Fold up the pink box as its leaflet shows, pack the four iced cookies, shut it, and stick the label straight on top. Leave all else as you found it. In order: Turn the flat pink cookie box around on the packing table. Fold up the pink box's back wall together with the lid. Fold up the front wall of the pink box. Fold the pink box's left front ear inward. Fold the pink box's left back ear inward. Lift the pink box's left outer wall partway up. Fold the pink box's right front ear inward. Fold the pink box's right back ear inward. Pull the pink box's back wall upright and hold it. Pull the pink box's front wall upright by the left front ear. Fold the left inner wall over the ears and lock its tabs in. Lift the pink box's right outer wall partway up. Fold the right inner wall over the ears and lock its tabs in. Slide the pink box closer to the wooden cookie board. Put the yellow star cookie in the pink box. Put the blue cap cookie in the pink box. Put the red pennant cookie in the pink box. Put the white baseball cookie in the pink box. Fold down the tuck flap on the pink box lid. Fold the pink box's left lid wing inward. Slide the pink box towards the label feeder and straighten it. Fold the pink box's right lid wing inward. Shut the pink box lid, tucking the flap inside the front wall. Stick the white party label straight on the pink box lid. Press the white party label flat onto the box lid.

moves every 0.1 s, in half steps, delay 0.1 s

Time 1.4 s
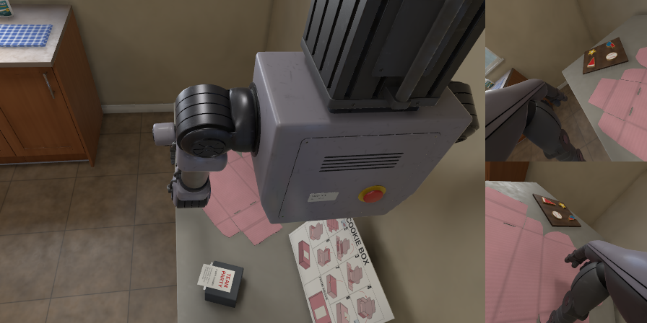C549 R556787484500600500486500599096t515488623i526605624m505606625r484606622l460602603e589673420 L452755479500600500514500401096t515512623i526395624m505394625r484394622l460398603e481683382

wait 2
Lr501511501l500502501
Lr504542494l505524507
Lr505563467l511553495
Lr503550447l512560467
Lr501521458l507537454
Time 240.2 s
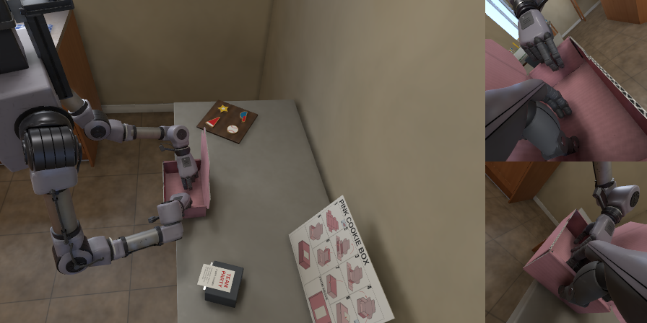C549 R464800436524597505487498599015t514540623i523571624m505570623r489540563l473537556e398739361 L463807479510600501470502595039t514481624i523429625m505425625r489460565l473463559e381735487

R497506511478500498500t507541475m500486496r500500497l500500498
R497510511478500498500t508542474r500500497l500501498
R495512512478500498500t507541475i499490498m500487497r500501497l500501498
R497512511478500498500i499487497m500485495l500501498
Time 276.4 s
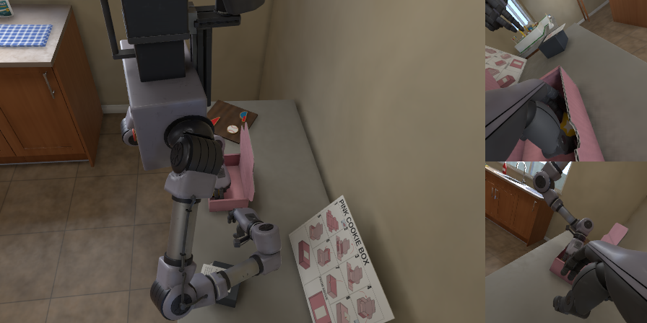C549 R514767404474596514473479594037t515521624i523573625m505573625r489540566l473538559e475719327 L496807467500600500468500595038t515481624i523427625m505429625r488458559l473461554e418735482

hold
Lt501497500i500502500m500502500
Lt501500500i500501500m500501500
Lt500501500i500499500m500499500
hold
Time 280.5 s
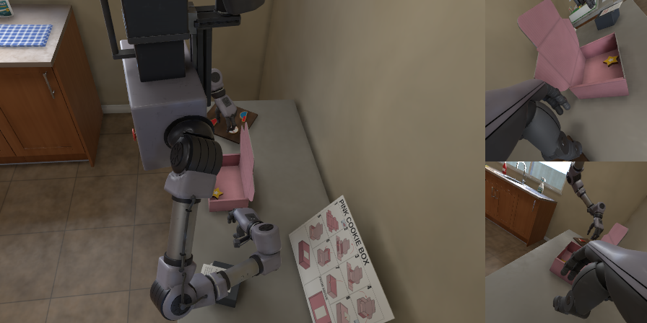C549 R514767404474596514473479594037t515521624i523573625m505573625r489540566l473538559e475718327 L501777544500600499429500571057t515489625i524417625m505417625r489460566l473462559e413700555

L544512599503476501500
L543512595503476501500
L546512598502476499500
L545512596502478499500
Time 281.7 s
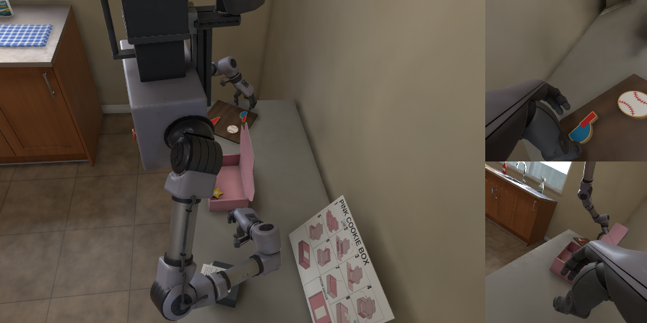C549 R514767403474596513473480594037t515521624i523573625m505573625r489540566l473538559e475719327 L524789592500600499407500537057t515489625i524417625m505417625r489460566l473462559e448716554

hold
L500528500
L500554500
L501560497
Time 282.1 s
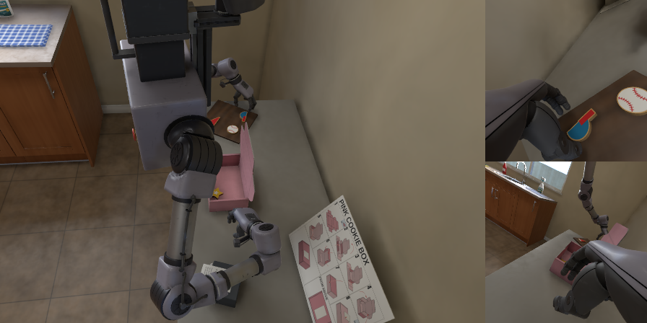C549 R514767404474596514473479594037t515521624i523573625m505573625r489540566l473538559e475719327 L523793592499600500407500537057t515489625i524417625m505417625r489460566l473462559e449716553

L500552500
L501540502
L502526499
L500514500
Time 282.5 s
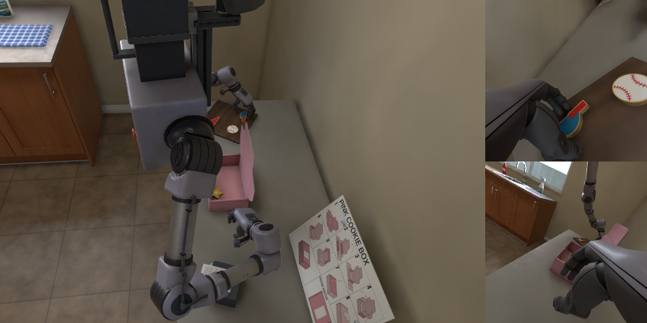C549 R514767404474596514473480594037t515521624i523573625m505573625r489540566l473538559e475719327 L524804592500600500407500537057t515489625i524417625m505417625r489460566l473462559e460719551

hold
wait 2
Lt500498500i500502500m500502500
Lt500494500i500505500m500505500
hold
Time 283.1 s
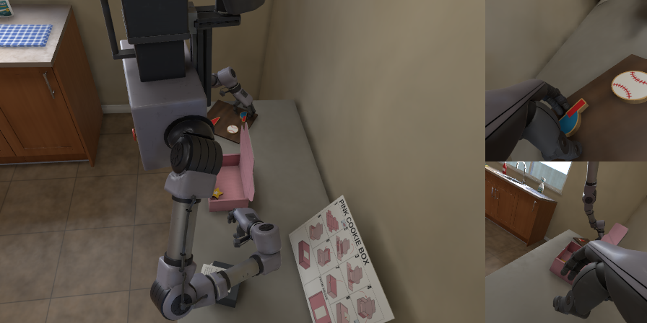C549 R514767404474596514473479594037t515521624i523573625m505573625r489540566l473538559e475719327 L524804592500600500407500537055t515488625i524418625m505418625r489460566l473462559e460719551

Li500505500m500505500
Lt500496500i500505500m500505500
Lt500496500i500505500m500505500
Lt500496500i500505500m500505500
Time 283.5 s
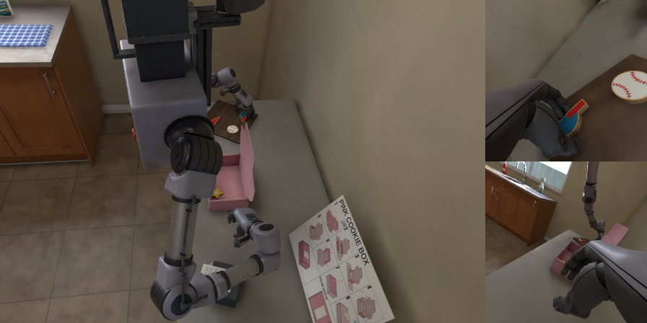C549 R514767404474596514473479594037t515521624i523573625m505573625r489540566l473538559e475719327 L524804592500600500407500537041t515481625i523426625m505425625r489460566l473462559e460719551

Lt500496500i500505500m500505500
Lt500495500i500505500m500505500
Lt500495500i500505500m500505500
Lt501500500i500500499m500505500
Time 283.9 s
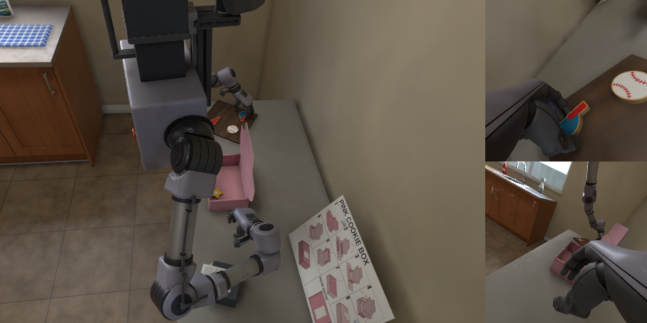C549 R514767404474596514473479594037t515521624i523573625m505573625r489540566l473538559e475719327 L524804592499600500407500537033t514478625i523429626m505432625r489460566l473462559e460719551

Lm500505500
L499502498t501496500i500502500m500501500
Lt500490498i500505500m500501499r500500499l500500499
Lr500500497l500500497
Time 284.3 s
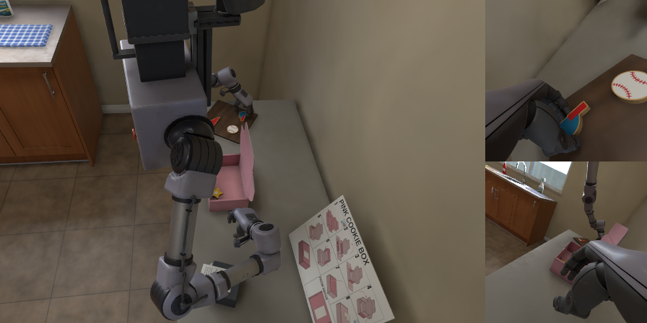C549 R514767404474596514473479594037t515521624i523573625m505573625r489540566l473538559e475719327 L523804592499600500407499537032t515479625i523430626m505433625r489460566l473462559e460719551

Lm500502499
Lm500503499r500500497l500500498
Lr500500497l500500498
Lt501493499l500500498
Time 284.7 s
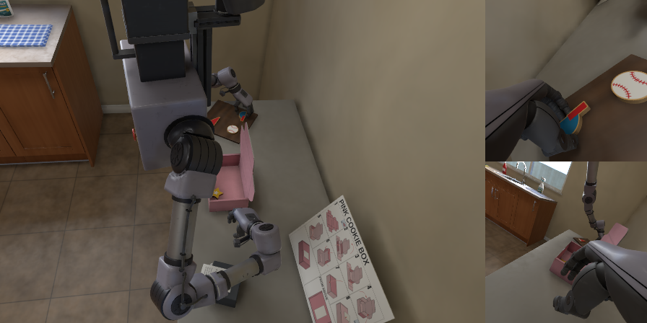C549 R514767404474596514473479594037t515521624i523573625m505573625r489540566l473538559e475719327 L523804592500600500407500537031t514477624i523430626m505433625r489460562l473462556e460719551

hold
Lr500499499l500499499
hold
hold
Lr500499499l500499499
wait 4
L500474500
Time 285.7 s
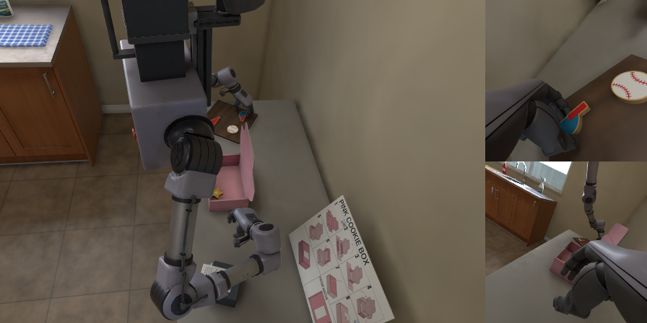C549 R514767404474596514473479594037t515521624i523573625m505573625r489540566l473538559e475719327 L523804592500600500407500537031t514478624i523430626m505433625r488458559l472461553e460719551

L497446499
L484424495502502499500
L472420481
L465442464497506499500
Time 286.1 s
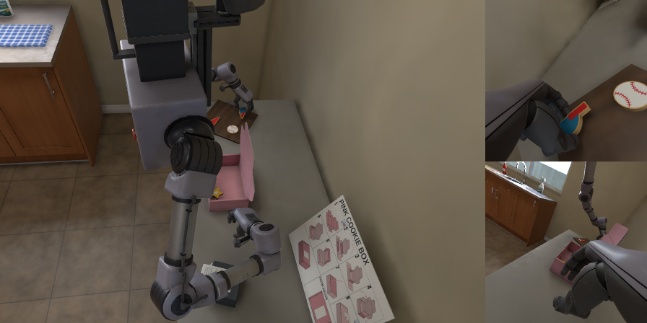C549 R514767404474596514473479594037t515521624i523573625m505573625r489540566l473538559e475719327 L522795592500600501407499537031t514478624i523430626m505433625r488458559l472461553e449718552

L465472456497508499500
L468486454497508499500
L466488455498508501500
L469488455500508500500
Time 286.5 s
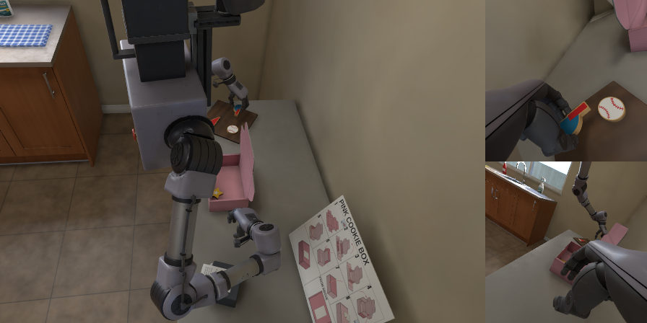C549 R514767403474596514473479594037t515521624i523573625m505573625r489540566l473538559e475719327 L515786583500600500409500542031t514477624i523430626m505433625r488458559l472461553e433713554

L470490453500508500500
L471492450500508500500
L471490447499508498500
L466486432497512499500
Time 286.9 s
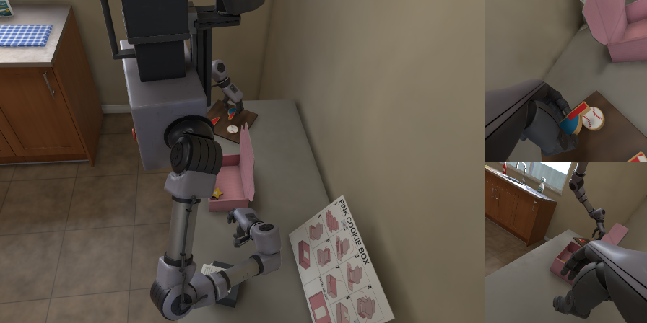C549 R514767404474596514473479594037t515521624i523573625m505573625r489540566l473538559e475719327 L508784573500600501412499547031t514477624i523430626m505433625r488458559l472461553e422707555

L459484415498516501500
L456484406498516501500
L457484405500516500500
L457482405500516500500
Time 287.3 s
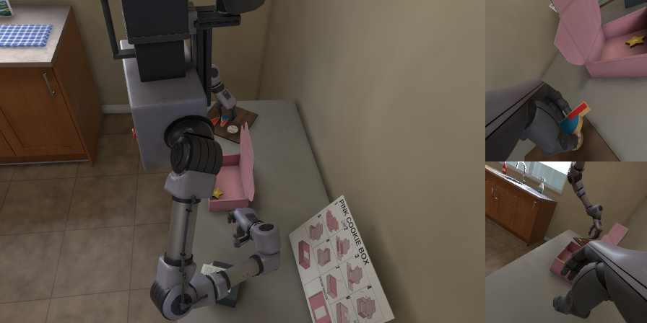C549 R514767404474596514473479594037t515521624i523573625m505573625r489540566l473538559e475719327 L500781556500600500417499556031t514477624i523430626m505433625r488458559l472461553e412697557

L459482404498516501500
L465486403497516499500
L477490403497514499500
L490492398498512501500
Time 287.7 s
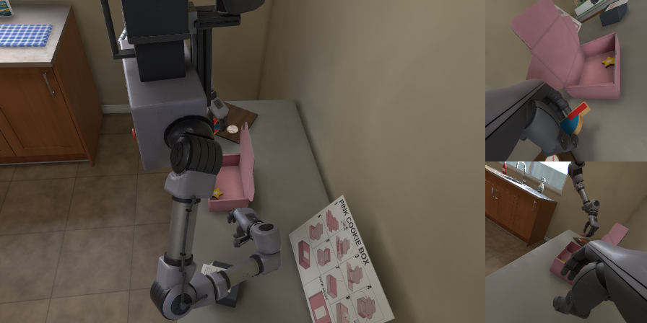C549 R514767404474596514473479594037t515521624i523573625m505573625r489540566l473538559e475719327 L491777535500600501424499565031t514477624i523430626m505433625r488458559l472461553e407688559

L502496399498510501500
L513502398500508500500
L523506396500508500500
L532506396498506501500
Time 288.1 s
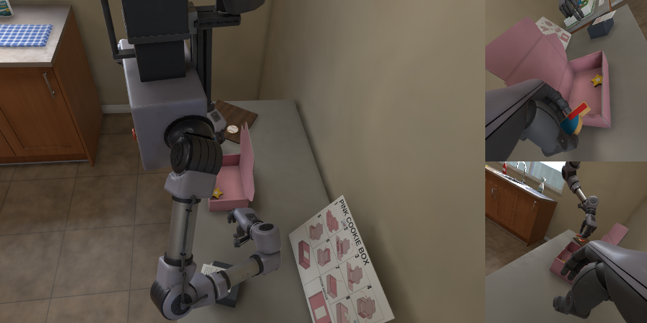C549 R514767404474596513473480594037t515521624i523573625m505573625r489540566l473538559e475719327 L490776513500600501429500571031t514477624i523430626m505433625r488458559l472461553e403701547

L540506397498506501500
L546506400498506501500
L551506402498506501500
L554506402500506500500
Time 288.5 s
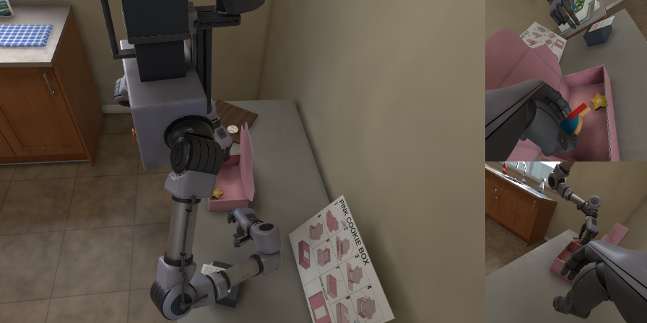C549 R514767404474596513473480594037t515521624i523573625m505573625r489540566l473538559e475719327 L498778491500600500433500574031t514477624i523430626m505433625r488458559l472461553e406725517

L551510406500506500500
L535522422498504501500
L519536439498504501500
L508554464
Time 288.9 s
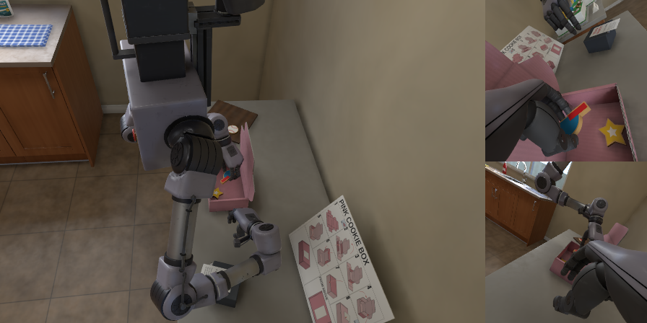C549 R514767403474596513473480594037t515521624i523573625m505573625r489540566l473538559e475719327 L508781471500600501436499577031t514477624i523430626m505433625r488458559l472461553e417735483

L504568482
L502574495499500498500
L499570498
L500556500
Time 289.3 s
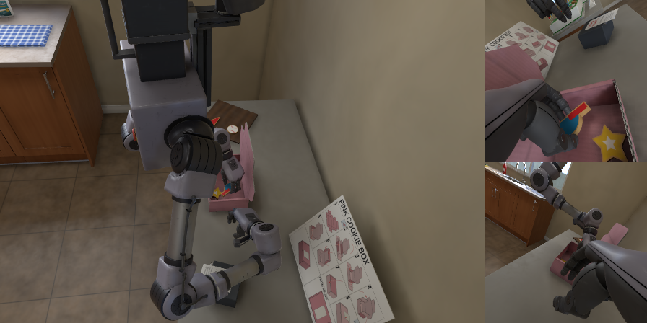C549 R514767404474596513473480594037t515521624i523573625m505573625r489540566l473538559e475719327 L509794466499600500437500577031t514477624i523430626m505433625r488458559l472461553e420735476

L500540500
L500532500
L498528501
L500516500
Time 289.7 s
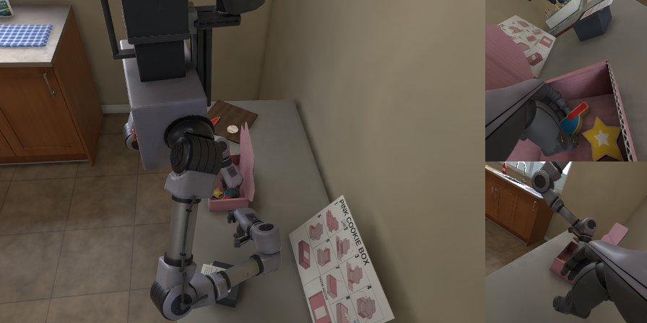C549 R514767404474596514473479594037t515521624i523573625m505573625r489540566l473538559e475719327 L509805466500600500437500577031t514477624i523430626m505433625r488458559l472461553e421736477

hold
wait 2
Lt502493499m500502499
Lt501497500i500502500m500501500
Lt500501500i500499500m500499500
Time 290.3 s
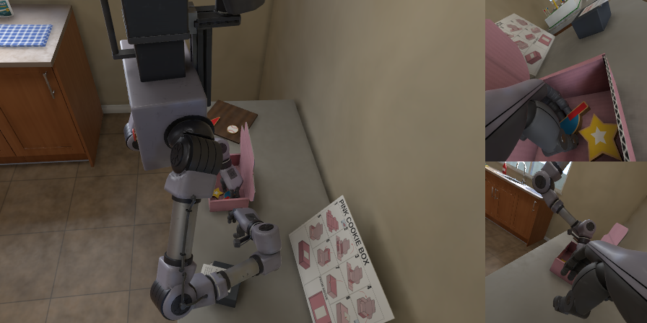C549 R514767404474596514473479594037t515521624i523573625m505573625r489540566l473538559e475719327 L509807466500600500437500577031t514478624i523430626m505433625r488458559l472461553e422736477

hold
Lt500501500i500499500m500499500
Lt500501500i500499500m500499500
Lt500502500i500498500m500498500
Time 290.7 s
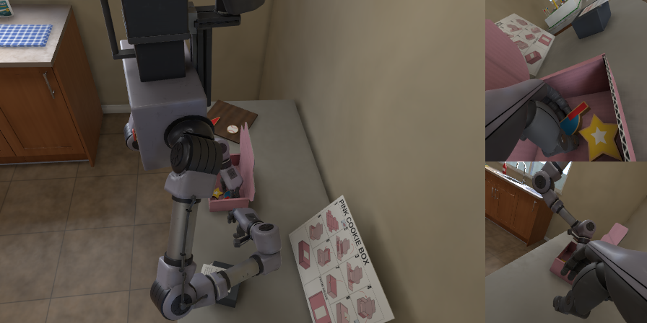C549 R514767404474596514473479594037t515521624i523573625m505573625r489540566l473538559e475719327 L509807466500600500437500577034t514479625i523429626m505432625r488458559l472461553e422736477

Lt500506500i501494500m500494500r500500501l500500501
Li501494500m500493500r500501504l500501503
Lt501505500i501494500r500501505l500501504
Lt501502500r500501505l500501504
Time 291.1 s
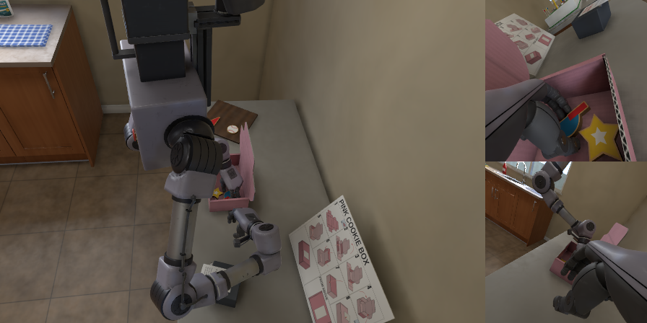C549 R514767404474596514473479594037t515521624i523573625m505573625r489540566l473538559e475719327 L509807466500600500437500577045t514484625i523423626m505425625r489459562l473461555e422736477

Lt501499500l500501503
Lt500498500i500500499
L500490500t500497500i500501500r500500501
L500476500t500496500m500502500
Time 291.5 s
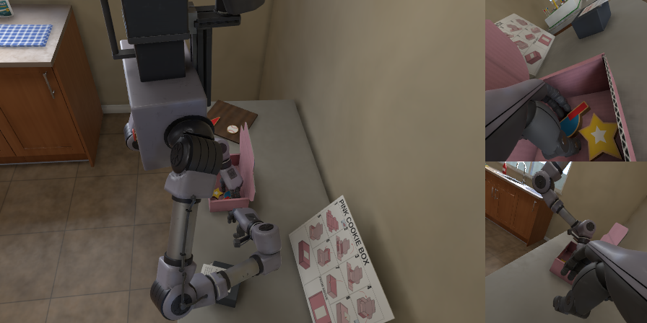C549 R514767404474596514473479594037t515521624i523573625m505573625r489540566l473538559e475719327 L509807466500600500437500577046t515484625i523422625m505424625r489460565l473462559e422736477

L500466500t500494499i500503500m500503499r500500498l500500498
L500466500t500500499i500502500m500499500r500500501l500500501
L500476500t500502500m500498500r500500501l500500501
hold
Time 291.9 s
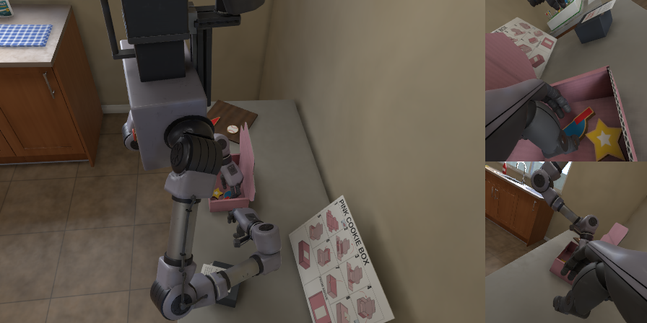C549 R514767404474596514473479594037t515521624i523573625m505573625r489540566l473538559e475719327 L509800466500600500437500577041t515480624i523424625m505425625r489460565l473462559e420735476

hold
hold
L500454500t500503500i500498500m500497500
L499410503t500506500i501494500m500494500
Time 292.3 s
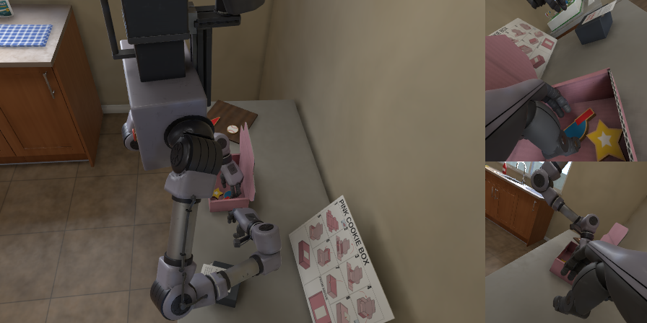C549 R514767404474596514473479594037t515521624i523573625m505573625r489540566l473538559e475719327 L509799466500600500437500577044t515483624i523424625m505424625r489460566l473462559e420735476

L498400513t500509500i501491500m500491500
L495418528t500510500i501490500m500490500
L488442554500504500500
L482468576
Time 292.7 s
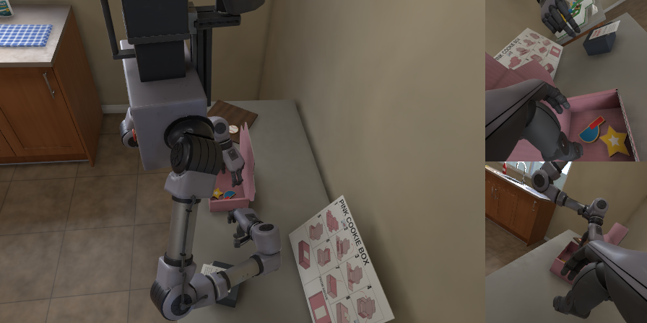C549 R514767403474596514473479594037t515521624i523573625m505573625r489540566l473538559e475719327 L509779470500600500437500577064t515493624i524413625m505413625r489460566l473462559e418735479

L477484576501504502500t500502500
L474496562i500499500
L475500550500502500500
L473502551500502500500
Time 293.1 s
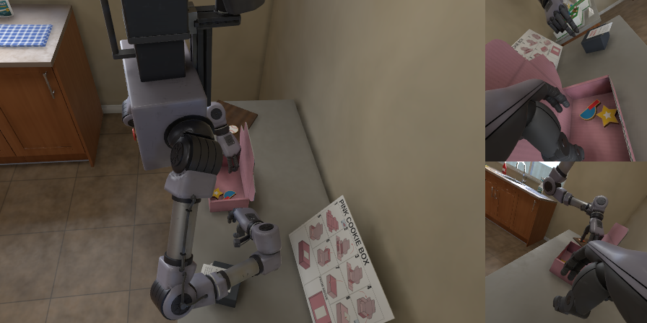C549 R514767404474596514473479594037t515521624i523573625m505573625r489540566l473538559e475719327 L504776485500600500439500579069t515496624i524411625m505411625r489460566l473462559e414733504

L474500553500504500500
L474500553
L474500553500502500500
L473500555500502500500
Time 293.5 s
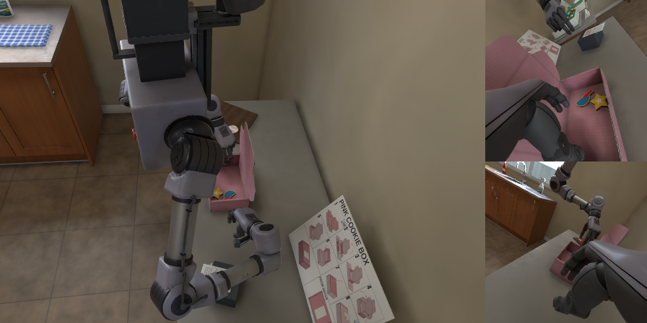C549 R514767404474596514473479594037t515521624i523573625m505573625r489540566l473538559e475718327 L498776496500600500440500580070t515496624i524411625m505411625r489460566l473462559e409725523

L468500574500504500500
L465500594500506500500
L467500607500506500500
L472502608500506500500
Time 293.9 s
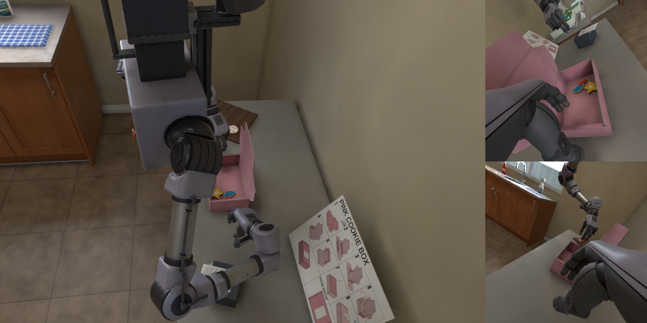C549 R514767404474596514473479594037t515521624i523573625m505573625r489540566l473538559e475718327 L490775516500600499444500583070t515496624i524411625m505411625r489460566l473462559e406703548

L474506607502506499500
L473510606502508499500
L471512607500510500500
L473514606500510500500
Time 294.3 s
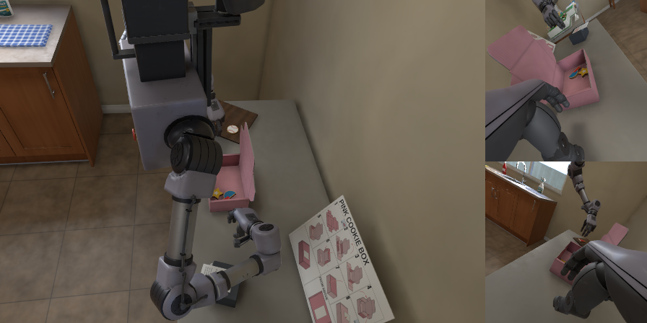C549 R514767404474596514473479594037t515521624i523573625m505573625r489540566l473538559e475718327 L486777537500600500448500585070t515496624i524411625m505411625r489460566l473462559e408690559

L478516605502510499500
L485518606503510501500
L493520604503512501500
L499524598500510500500
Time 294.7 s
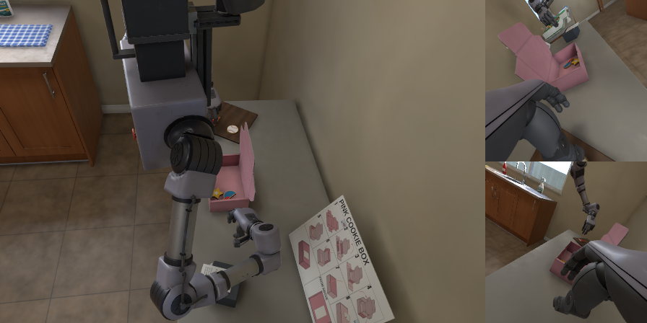C549 R514767404474596514473479594037t515521624i523573625m505573625r489540566l473538559e475718327 L481780560500600500454500589070t515496624i524411625m505411625r489460566l473462559e411688562

L509538570500508500500
L516552534
L515540508
hold
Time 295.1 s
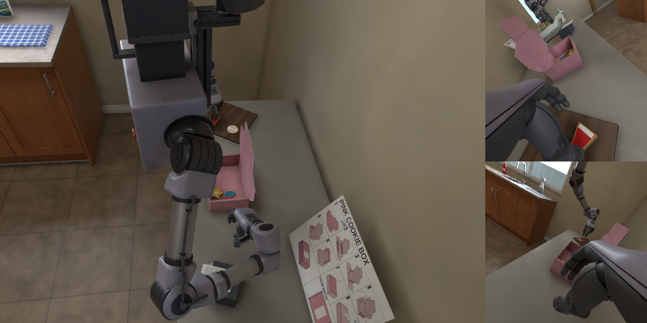C549 R514767404474596513473480594037t515521624i523573625m505573625r489540566l473538559e475719327 L483789573501600499459501591070t515496624i524411625m505411625r489460566l473462559e420703557

L501500502
L501500502501500502500
hold
hold
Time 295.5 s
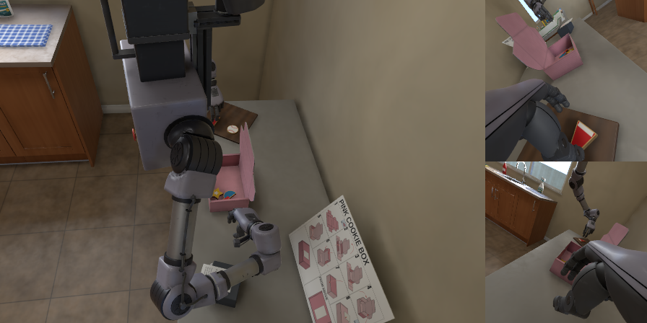C549 R514767404474596514473479594037t515521624i523573625m505573625r489540566l473538559e475719327 L484789573500600500459500591070t515496624i524411625m505411625r489460566l473462559e421706556

L500526500
L498554501
L501560497
L502550499
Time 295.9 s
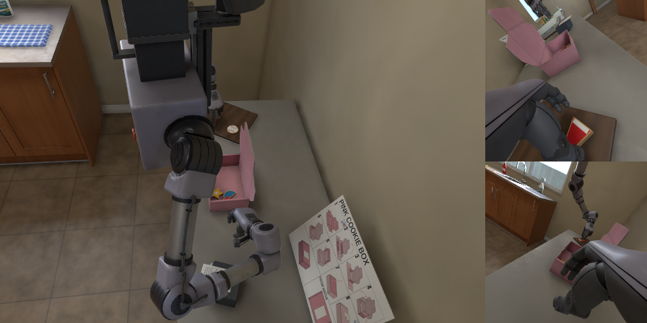C549 R514767403474596513473480594037t515521624i523573625m505573625r489540566l473538559e475719327 L484798573500600500459500591070t515496624i524411625m505411625r489460566l473462559e426712552

L498538501
L499528498
L500516500
hold
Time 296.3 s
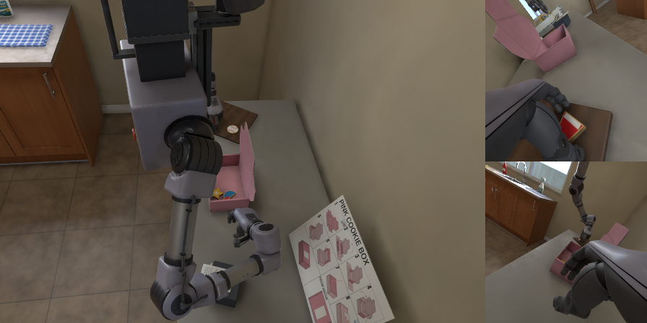C549 R514767404474596513473480594037t515521624i523573625m505573625r489540566l473538559e475719327 L484804572500600500459500591070t515496624i524411625m505411625r489460566l473462559e430716550

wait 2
Lt500498500i500502500m500502500
Lt500495500i500505500m500505500
Lt500495500
Lt500495500i500505500m500505500
